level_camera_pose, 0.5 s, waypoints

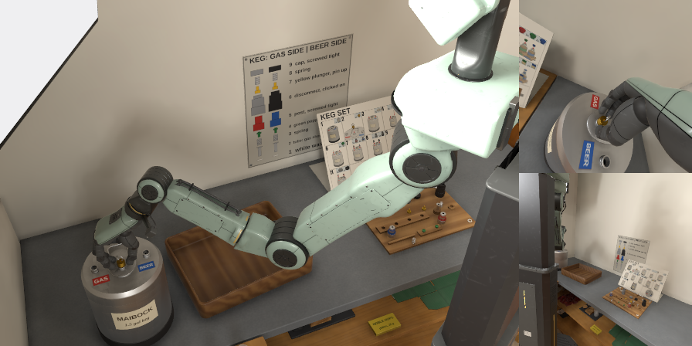R -386 1080 962, 0 100 1, -100 0 -8, 25, tips 20 34 148, 31 78 150, 9 78 150, -14 48 79. Base. Camera 2115, -2 64 77, 100 3 0
R403770490500600501400500492025t500500500i500500500m500500500r500500500 B500500500

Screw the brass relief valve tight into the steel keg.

R403770490500600500411500454016t500503500i500493500m500494500
